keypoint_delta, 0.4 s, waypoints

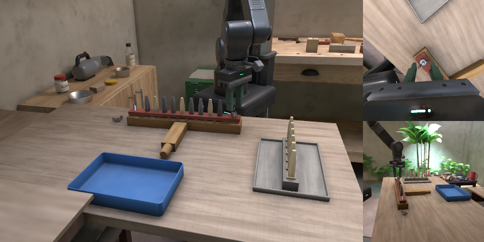R 156 376 934, 0 100 0, -74 0 -67, 36. Base. Camera 469, -2 41 91, 100 4 0

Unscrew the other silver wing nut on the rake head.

R500524499512500480488500524 B500500500
